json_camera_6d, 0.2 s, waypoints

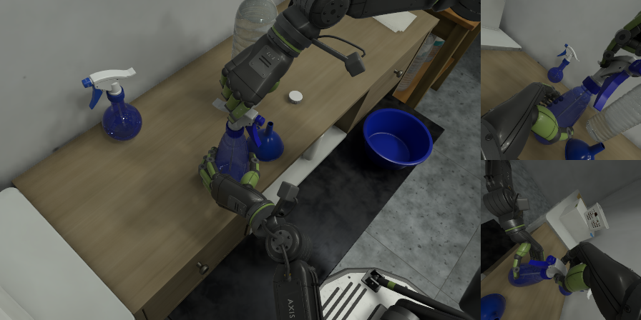R 1 -87 710, -31 36 88, -63 62 -47, 0, tips 15 39 124, 17 66 125, 7 44 66, -10 40 59, -21 40 54. L -14 -7 820, 3 -66 75, 99 10 5, 60, tips 16 -12 125, 21 -86 126, 4 -88 125, -13 -88 121, -27 -85 109. Camera 762, 9 -54 -83
{"right": {"position": [0.001, -0.087, 0.710], "rotation": [0.714, 0.700, -0.030, -0.628, 0.620, -0.471], "gripper": 0.000, "thumb": [0.015, 0.039, 0.124], "index": [0.017, 0.066, 0.125], "middle": [0.007, 0.044, 0.066], "ring": [-0.010, 0.040, 0.059], "little": [-0.021, 0.040, 0.054]}, "left": {"position": [-0.014, -0.007, 0.820], "rotation": [0.106, -0.744, -0.660, 0.994, 0.099, 0.048], "gripper": 0.060, "thumb": [0.016, -0.012, 0.125], "index": [0.021, -0.086, 0.126], "middle": [0.004, -0.088, 0.125], "ring": [-0.013, -0.088, 0.121], "little": [-0.027, -0.085, 0.109]}}

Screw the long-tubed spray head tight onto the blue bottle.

{"right": {"position": [0.000, -0.087, 0.710], "rotation": [0.438, 0.855, -0.277, -0.879, 0.344, -0.330], "gripper": 0.000, "thumb": [0.019, 0.067, 0.110], "index": [0.019, 0.039, 0.114], "middle": [0.007, 0.044, 0.063], "ring": [-0.010, 0.041, 0.057], "little": [-0.021, 0.041, 0.052]}, "left": {"position": [-0.014, -0.006, 0.821], "rotation": [0.106, -0.745, -0.658, 0.994, 0.099, 0.048], "gripper": 0.045, "thumb": [0.014, -0.030, 0.123], "index": [0.021, -0.077, 0.125], "middle": [0.005, -0.082, 0.125], "ring": [-0.012, -0.084, 0.121], "little": [-0.027, -0.085, 0.109]}}
